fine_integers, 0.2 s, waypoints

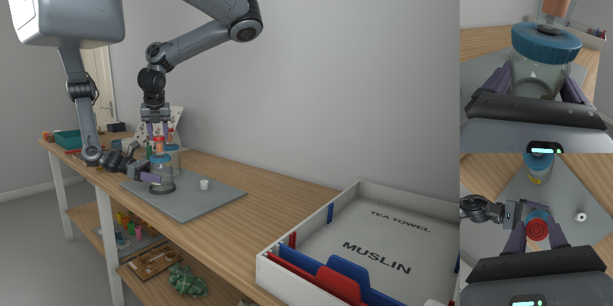R 256 56 222, 21 29 -93, 81 -58 0, 41. L 258 45 74, 54 -83 -17, -84 -54 0, 86. Camera -228 -781 416, 69 67 -27, 70 -71 0
25632,5603,22173,-26069,-13431,-4892,4128,25766,4538,7409,17779,-9666,14971,8625

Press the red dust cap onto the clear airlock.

25632,5590,22459,-26070,-13434,-4863,7028,25750,4554,7320,17782,-9666,14969,9400
